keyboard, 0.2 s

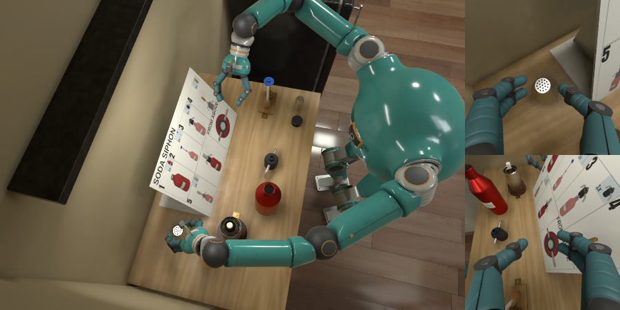R -56 977 604, -23 73 -64, -94 0 35, 46, tips 0 -32 146, 12 31 146, -12 31 147. L -219 1094 191, -56 74 38, 69 17 70, 49, tips 0 34 146, 12 -32 147, -12 -32 147. Base. Camera 2028, -4 92 38, 100 5 0

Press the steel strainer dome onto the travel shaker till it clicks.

-
